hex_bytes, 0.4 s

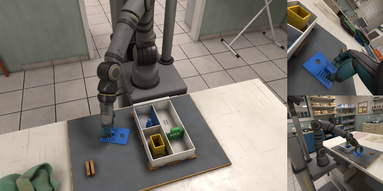R -118 685 482, 0 100 0, -16 0 -99, 29, tips 13 18 104, 18 59 105, 4 61 105. Base. Camera 1592, 0 72 69, 100 -1 0

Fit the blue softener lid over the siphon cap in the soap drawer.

80380184C800800800B9480181C7FA7F97E17FA8007DE801800800800
